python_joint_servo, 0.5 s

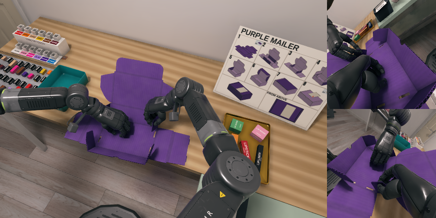R joints 70 26 -81 61 111 -69 -64, 507 -95 63, -15 -1 -99, -2 100 -1, 0, tips 17 44 121, 21 56 124, 4 56 123, -13 56 122, -28 57 109. L joints 60 34 -83 90 83 -46 -33, 437 40 16, 1 -1 -100, -15 99 -1, 15, tips 15 -34 122, 20 -64 124, 4 -66 124, -12 -68 122, -28 -70 109. Torso joints 335. Base. Camera 132 -253 754, 54 18 -83, 34 -94 2
right.servo_j([1.217, 0.461, -1.412, 1.071, 1.930, -1.204, -1.113])
right.gripper.move(0.000)
right.move_thumb(0.017, 0.044, 0.121)
right.move_index(0.021, 0.056, 0.124)
right.move_middle(0.004, 0.056, 0.123)
right.move_ring(-0.013, 0.056, 0.122)
right.move_little(-0.028, 0.057, 0.109)
left.servo_j([1.045, 0.586, -1.448, 1.578, 1.454, -0.807, -0.580])
left.gripper.move(0.015)
left.move_thumb(0.015, -0.034, 0.122)
left.move_index(0.020, -0.064, 0.124)
left.move_middle(0.004, -0.066, 0.124)
left.move_ring(-0.012, -0.068, 0.122)
left.move_little(-0.028, -0.070, 0.109)
torso.move(0.335)
base.move(0.000, 0.000, 0.000)

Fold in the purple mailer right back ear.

right.servo_j([1.170, 0.671, -1.544, 1.610, 1.405, -0.709, -0.599])
right.move_thumb(0.018, 0.060, 0.114)
right.move_index(0.020, 0.042, 0.119)
right.move_middle(0.004, 0.053, 0.122)
right.move_ring(-0.013, 0.054, 0.122)
left.servo_j([1.025, 0.583, -1.459, 1.559, 1.453, -0.796, -0.597])
left.gripper.move(0.025)
left.move_thumb(0.015, -0.027, 0.124)
left.move_index(0.021, -0.067, 0.125)
left.move_middle(0.004, -0.067, 0.125)
